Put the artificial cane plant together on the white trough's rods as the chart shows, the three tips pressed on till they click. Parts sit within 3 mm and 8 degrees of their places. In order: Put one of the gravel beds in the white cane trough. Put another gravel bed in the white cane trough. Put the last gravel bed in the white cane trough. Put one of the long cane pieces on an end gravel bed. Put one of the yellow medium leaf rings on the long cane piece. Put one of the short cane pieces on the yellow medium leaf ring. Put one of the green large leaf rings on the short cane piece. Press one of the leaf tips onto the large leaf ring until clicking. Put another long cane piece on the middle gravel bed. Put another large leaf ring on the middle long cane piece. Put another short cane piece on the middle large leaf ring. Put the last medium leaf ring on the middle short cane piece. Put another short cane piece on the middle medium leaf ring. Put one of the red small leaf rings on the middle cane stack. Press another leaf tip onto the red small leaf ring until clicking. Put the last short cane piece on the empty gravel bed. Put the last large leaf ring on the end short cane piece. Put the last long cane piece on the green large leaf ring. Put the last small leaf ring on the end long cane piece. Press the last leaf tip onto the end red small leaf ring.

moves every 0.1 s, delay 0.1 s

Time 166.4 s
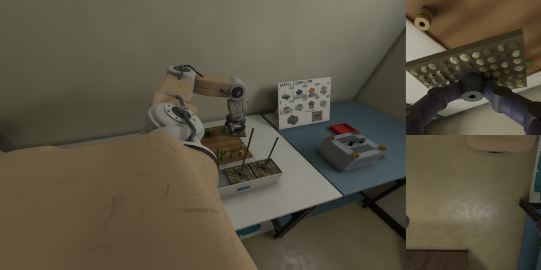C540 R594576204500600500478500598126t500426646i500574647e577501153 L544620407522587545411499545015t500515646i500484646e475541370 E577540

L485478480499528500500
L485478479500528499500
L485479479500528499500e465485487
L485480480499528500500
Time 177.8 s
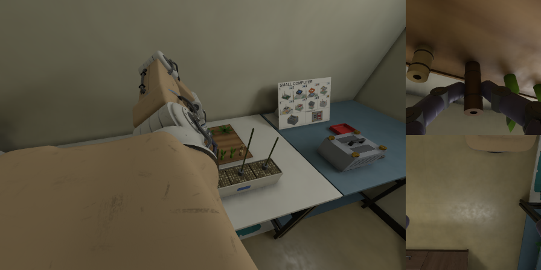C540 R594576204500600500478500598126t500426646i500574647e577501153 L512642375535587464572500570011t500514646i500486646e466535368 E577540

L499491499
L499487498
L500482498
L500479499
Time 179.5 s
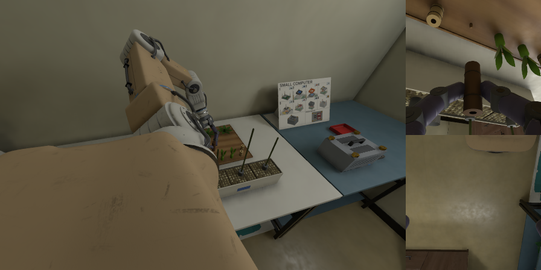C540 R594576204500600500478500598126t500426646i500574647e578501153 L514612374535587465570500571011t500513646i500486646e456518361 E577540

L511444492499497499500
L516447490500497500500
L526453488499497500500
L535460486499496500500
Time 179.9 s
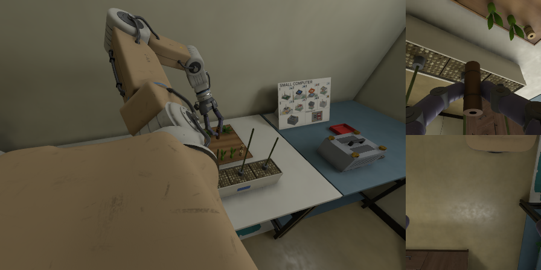C540 R594576204500600500478500598126t500426646i500574647e578501154 L519593372537587467567499574011t500513646i500486646e454510356 E577540

L544469484499496500500
L548476483500496500500
L550481482499497499500
L551482482499497499500
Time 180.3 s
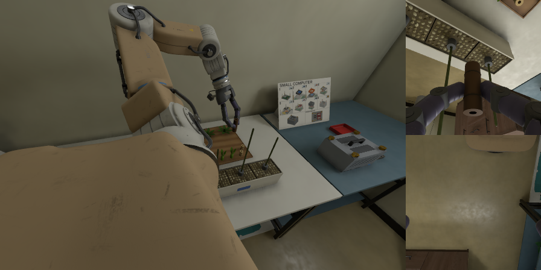C540 R594577204500600500478500598126t500426646i500574647e578501154 L537582365538587469563500578011t500513646i500486646e462510360 E577540

L549482481500497499500
L547481479500496499500
L543484476
L536490476500498498500
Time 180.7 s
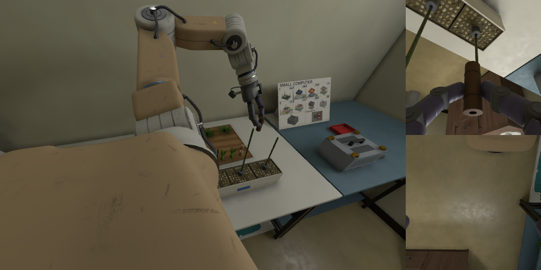C540 R594576204500600500478500598126t500426646i500574647e577501153 L559575356539587470559501581011t500513646i500486646e476508363 E577540

L526497480
L517502486
L509502492
hold
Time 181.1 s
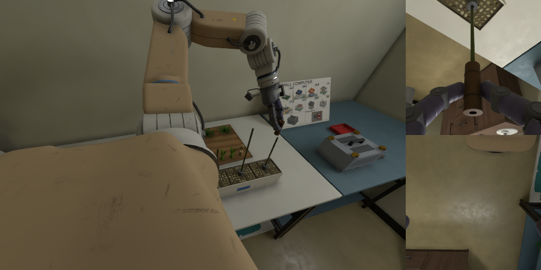C540 R594576204500600500478500598126t500426646i500574647e577501154 L567576351540587471558501581011t500513646i500486646e483506363 E577540

hold
hold
hold
L499500498
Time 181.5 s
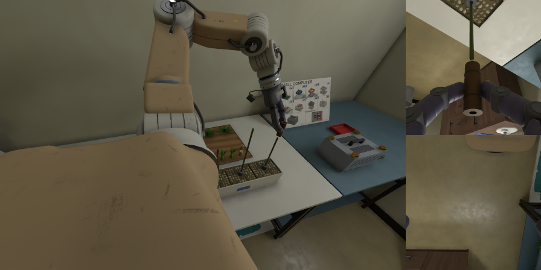C540 R594576204500600500478500598126t500426646i500574647e577501154 L568575351541587471558500581011t500513646i500486646e482506363 E577540

L499502498
L499504499
L499506499
L499508499
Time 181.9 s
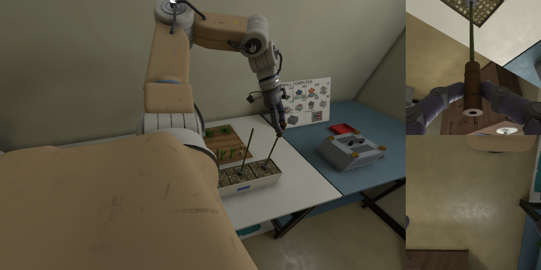C540 R594576204500600500478500598126t500426646i500574647e577501154 L568577351541587471558500581011t500513646i500486646e483507363 E577540

L498510499
L498514499
L499520498
L499526498
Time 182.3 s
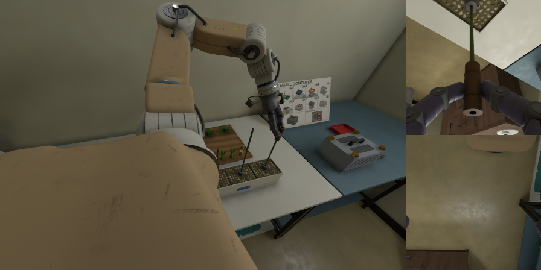C540 R594576204500600500478500598126t500426646i500574647e577501154 L568583351541587471558500581011t500513646i500486646e484510365 E577540

L499532499
L499538499
L499541499
L499540499
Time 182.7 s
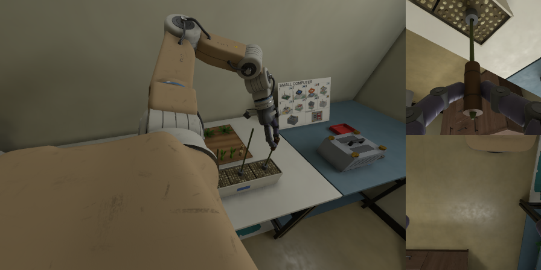C540 R594576204500600500478500598126t500426646i500574647e577501154 L568598350540587470558500581011t500513646i500486646e487517367 E577540

L499538499
L498533499
L498525499
L499519499
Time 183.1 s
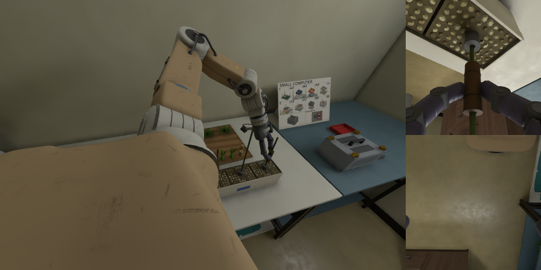C540 R594576204500600500478500598126t500426646i500574647e577501153 L568614350540587470558501581011t500513646i500486646e491522369 E577540

L499513499
L499507499
L499502499
hold
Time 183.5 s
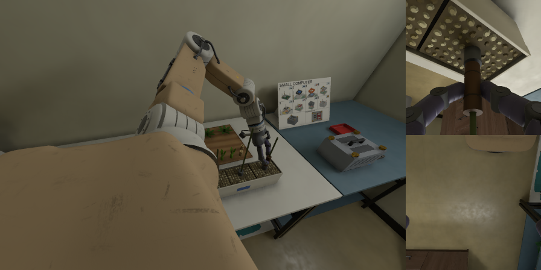C540 R594576204500600500478500598126t500426646i500574647e577501153 L568619350541587471558500581011t500513646i500486646e493524369 E577540

hold
Lt500489495i500516493
Lt500496498i500506498
Lt500501500i500499500
Lt500503500i500497500
Lt500504500i500496500
hold
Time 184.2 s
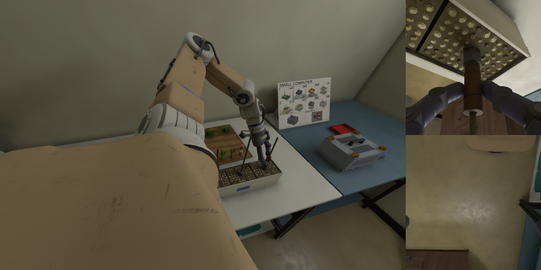C540 R594576204500600500478500598126t500426646i500574647e577501153 L568619351541587471558500581017t500517646i500483646e493524369 E577540

Lt500502500i500499500
Lt500502500i500499500
L498497499t500504500i500496500
L493492503t500504500
L486485508
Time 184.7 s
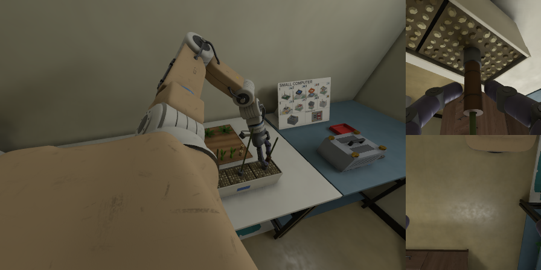C540 R594577204500600500478500598126t500426646i500574647e577501153 L567618351541586471558500581026t500522646i500479646e491524369 E577540

L476479515
L470476519e470491497
L465482522500495501500e471480493
L460489527501489501500e472474489
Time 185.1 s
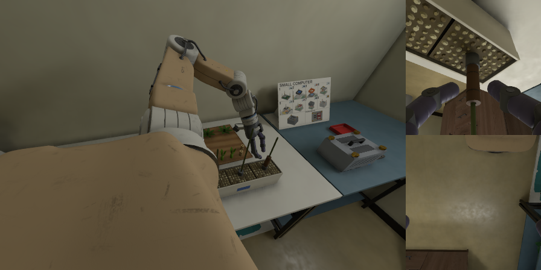C540 R594576204500600500478500598126t500426646i500574647e577501153 L557610359542586472556500583028t500523646i500478646e478521368 E577540

L457496530500482501500e471477488
L455501533500477501500
L456504534500474500500
L456505534500472500500
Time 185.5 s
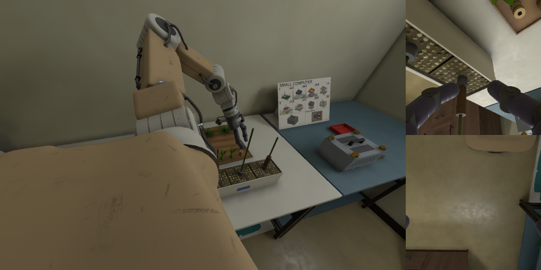C540 R594576204500600500478500598126t500426646i500574647e577501154 L542610371547587483534500594028t500523646i500478646e466512363 E577540

L456504534500472500500
L456504533501472501500
L455505533501472501500
L456505531501473500500
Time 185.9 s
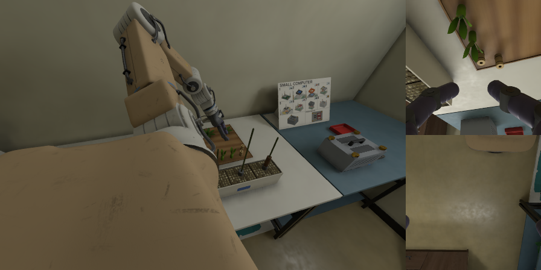C540 R594576204500600500478500598126t500426646i500574647e578501153 L524613386550587503494500600028t500523646i500478646e459509358 E577540

L455507529500473500500
L453508527500472500500
L451509525500472500500
L451510522501472501500
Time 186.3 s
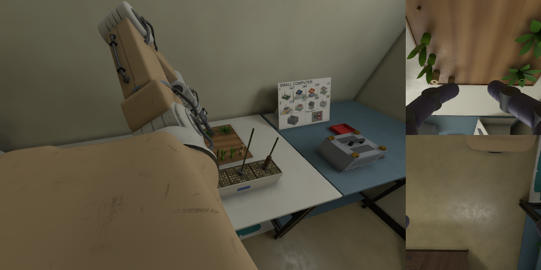C540 R594576204500600500478500598126t500426646i500574647e578501153 L505616399545587522456501590028t500523646i500478646e453510356 E577540

L450510521501472501500
L451511520501472500500
L456514519500475500500
L463518519500478501500
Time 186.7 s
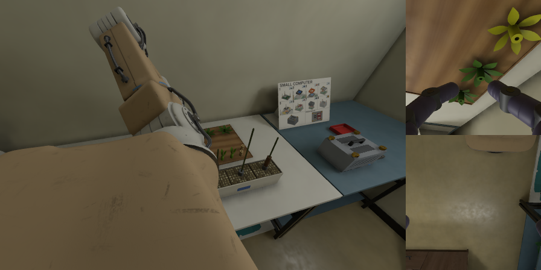C540 R594576204500600500478500598126t500426646i500574647e578501154 L485621409533587538425500566028t500523646i500478646e449513355 E577540

L477520516500485501500
L490521511501492501500
L498514506
L500506501
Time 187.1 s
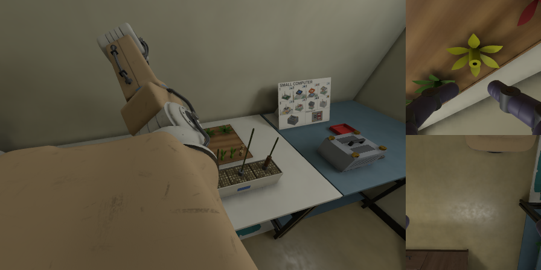C540 R594576204500600500478500598126t500426646i500574647e578501153 L477631416525587543414500551028t500523646i500478646e451520359 E577540

L500499499500500500500
hold
hold
L501506502
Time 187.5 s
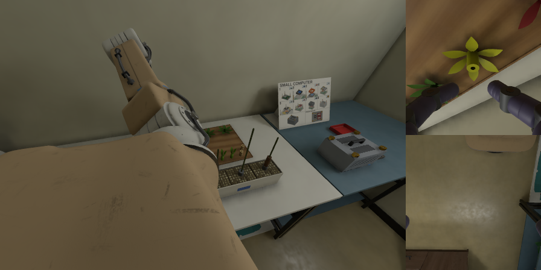C540 R594576204500600500478500598126t500426646i500574647e578501153 L477631416525587543414500551028t500523646i500478646e451520359 E577540

L503513505
L505520508
L506523510
L504522508t500496499i500506499
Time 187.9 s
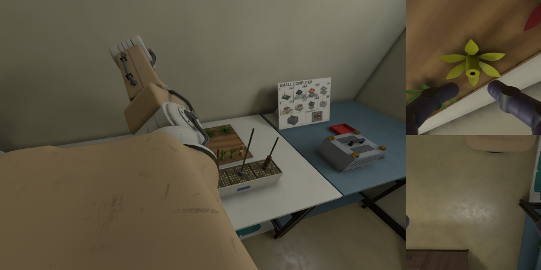C540 R594576204500600500478500598126t500426646i500574647e578501153 L479639419525587543414500551028t500523646i500478646e455528363 E577540

L503517504t500498500i500502500
L501510501t500495499i500508498
L500505500t500501501i500499501
L499501500
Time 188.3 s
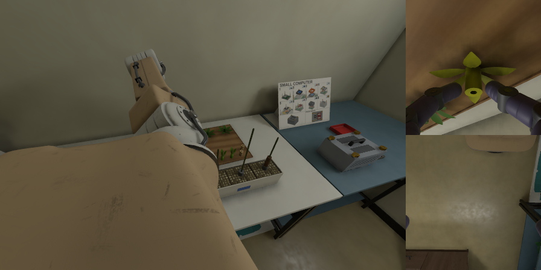C540 R594576204500600500478500598126t500426646i500574647e578501153 L480645421525587543414500551019t500519645i500483645e458533365 E577540

hold
hold
Lt500494500i500505500
hold
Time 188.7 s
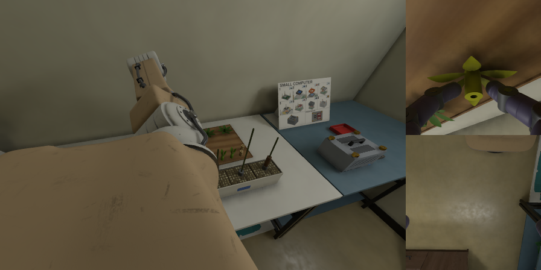C540 R594576204500600500478500598126t500426646i500574647e578501153 L480645421525587543414500551024t500521646i500480647e458533365 E577540

Lt500494500i500506500
Lt500494500i500506500
Lt500496498i500506497
Lt500491496i500514494
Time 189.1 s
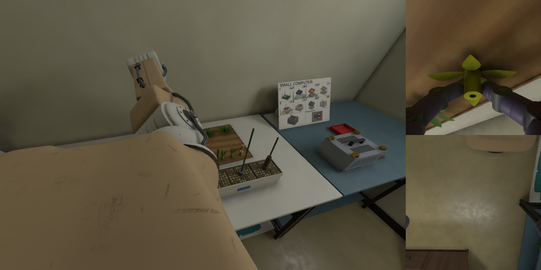C540 R594576204500600500478500598126t500426646i500574647e578501153 L480645421525587543414500551014t500515647i500484648e458533365 E577540

Lt500486493i500522489
Lt500485493i500522490
Lt500487495i500519492
L499496498t500492497i500512496
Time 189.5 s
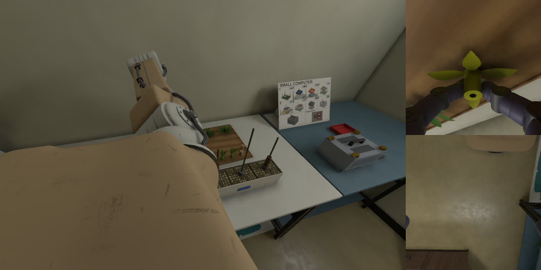C540 R594576204500600500478500598126t500426646i500574647e578501153 L480645421525587543414500551011t500514645i500486646e458533365 E577540

L499493498t500494498i500510497
L499488499
L500484499
L500481499
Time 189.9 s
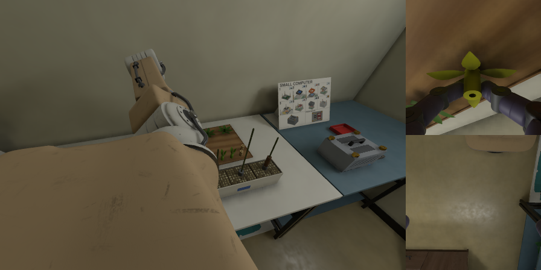C540 R594576204500600500478500598126t500426646i500574647e578501153 L480641421525587543414500551012t500514646i500485647e457530364 E577540

L499479499
L499481499
L499485499
L500491499
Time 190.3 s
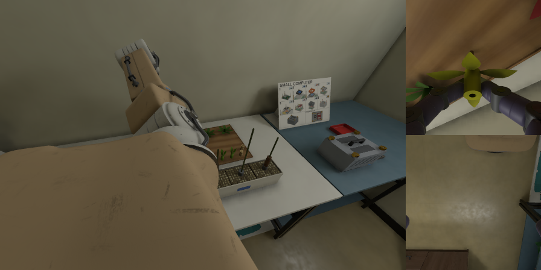C540 R594576204500600500478500598126t500426646i500574647e578501153 L480634421525587543414500551012t500514646i500485647e454525362 E577540

hold
hold
hold
hold
L500488498
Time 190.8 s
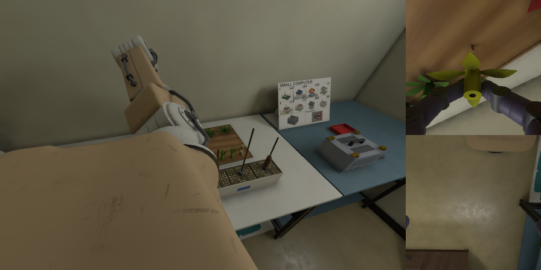C540 R594576204500600500478500598126t500426646i500574647e578501153 L480634421525587543414500551012t500514646i500485647e454525362 E577540

L502476497500502500500
L508465494500506500500
L517461490500510499500
L529464484500517500500t500493497i500512495
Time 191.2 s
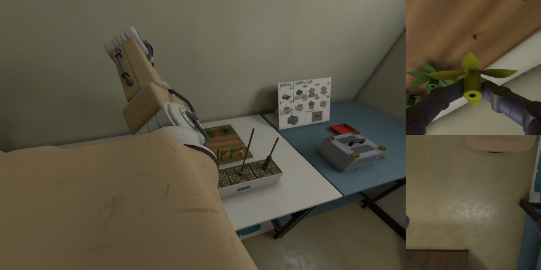C540 R594576204500600500478500598126t500426646i500574647e578501153 L484622419528587541418500557012t500514646i500485647e451516358 E577540

L540472479500523500500t500491496i500514494
L545477476500526500500t500490496i500516493
L546479476500527499500t500488495i500518492
L547478476499527499500t500487494i500520491
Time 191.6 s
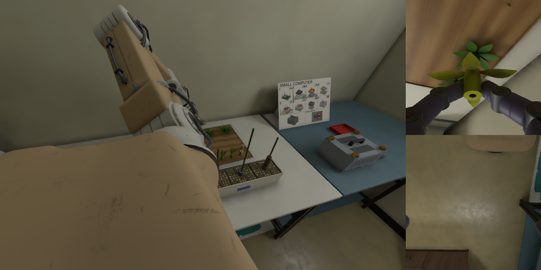C540 R594576204500600500478500598126t500426646i500574647e578501154 L502612410540587529442499582011t500514646i500486646e453509356 E577540

L546478476499527499500t500486494i500522490
L545478476500527500500
L544477475500527499500t500488495i500518492
L543476472500527499500t500490496i500516493
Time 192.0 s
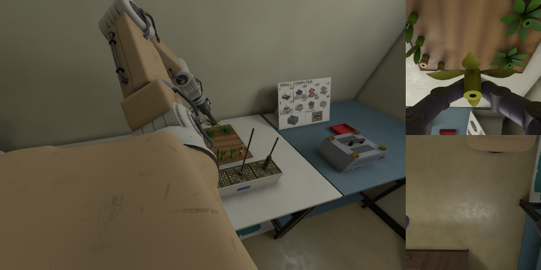C540 R594576204500600500478500598126t500426646i500574647e578501154 L519604401547587514473499596010t500513645i500486646e459505356 E577540

L539474468499527500500t500491497i500514495
L533472463500527500500t500493497i500512495
L528472461500526499500t500493497i500510496
L526471460500526499500t500491497i500513495
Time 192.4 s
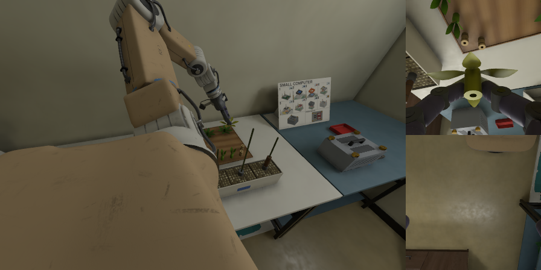C540 R594576204500600500478500598126t500426646i500574647e577501153 L534594387549587495511499599011t500514646i500486646e464500355 E577540

L526471459499526500500t500489496i500515494
L527471460499526500500t500488495i500517492
L528472460499525500500t500487494i500520491
L532475461499518499500t500486493i500522490
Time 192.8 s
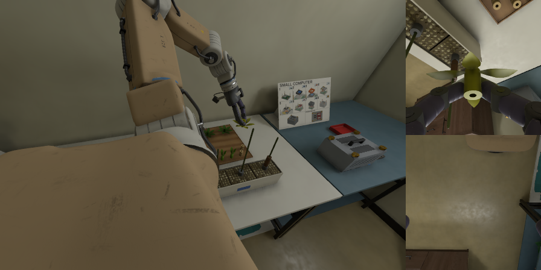C540 R594576204500600500478500598126t500426646i500574647e577501154 L545583370544587477546500589011t500514646i500486646e472494353 E577540

L537480463499511499500
L538488468t500486494
L537494472
L530500478
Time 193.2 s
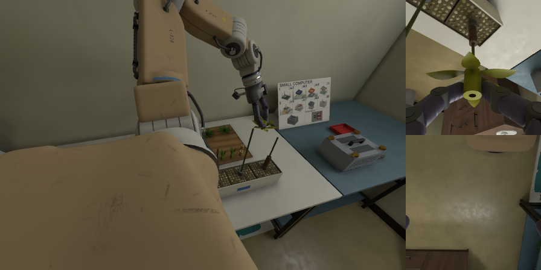C540 R594576204500600500478500598126t500426646i500574647e577501154 L562576354540587471558500581010t500513645i500486646e482493353 E577540

L521503484
L510502491
Lt500489495i500518492
Lt500493498i500512496
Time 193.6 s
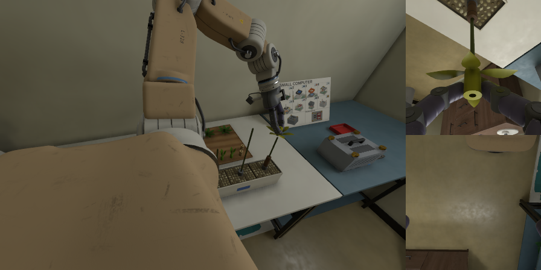C540 R594576204500600500478500598126t500426646i500574647e577501154 L568578350540587471558500581010t500513645i500486646e486493354 E577540

Lt500495498i500509496
hold
L500499499i500510496
L500501499i500509497
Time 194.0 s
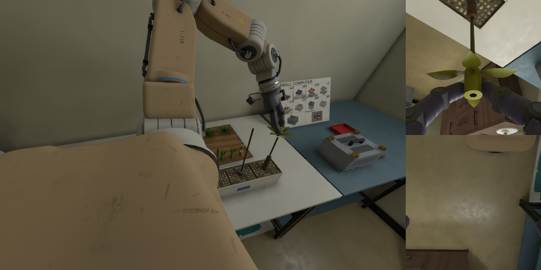C540 R594576204500600500478500598126t500426646i500574647e577501154 L568578350541586471558500581011t500514646i500486646e487493354 E577540

L500502499
L499504499
L499505499
L498508499
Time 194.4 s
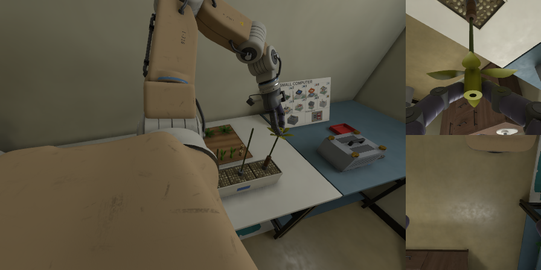C540 R594576204500600500478500598126t500426646i500574647e577501154 L568580350541586471558500581012t500514646i500486646e487494355 E577540

L499512499
L499516499e510505503
L500523499e512508505
L499530499e514514509
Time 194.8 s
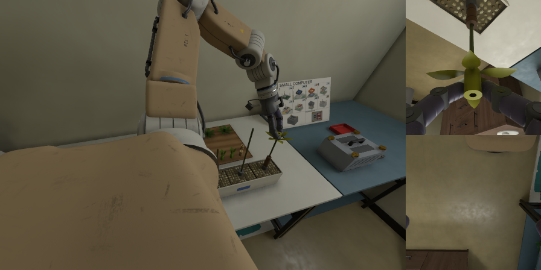C540 R594576204500600500478500598126t500426646i500574647e577501154 L568587350541587471558500581012t500514646i500486646e490496356 E577540

L499535499t500492497i500513495e514519512
L499535499t500491496i500515494
L499531499t500489496i500517493
L498525499t500488495i500519492
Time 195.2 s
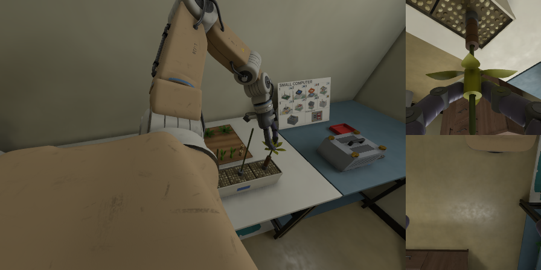C540 R594576204500600500478500598126t500426646i500574647e577501154 L568602350540586470558501581011t500513645i500486646e495504361 E577540

L498516499t500487494i500521490
L498510499t500487494i500522490
hold
hold
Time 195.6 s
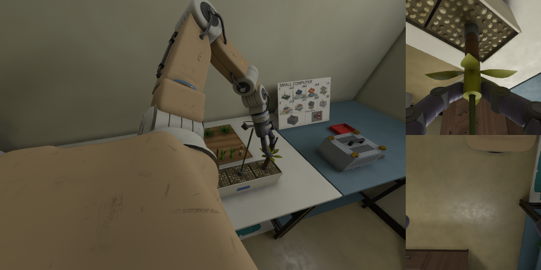C540 R594576204500600500478500598126t500426646i500574647e577501154 L568607350541586471558500581010t500513645i500486646e497508362 E577540

hold
Lt500493498i500511496
Lt500499500i500501500
Lt500502500i500498500
Lt500504500i500496500
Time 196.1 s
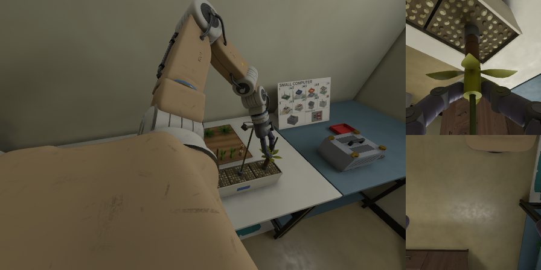C540 R594576204500600500478500598126t500426646i500574647e577501154 L568607350541586471558500581012t500514646i500485647e497508362 E577540

L499498499t500503499
hold
Lt500502500
Li500499500
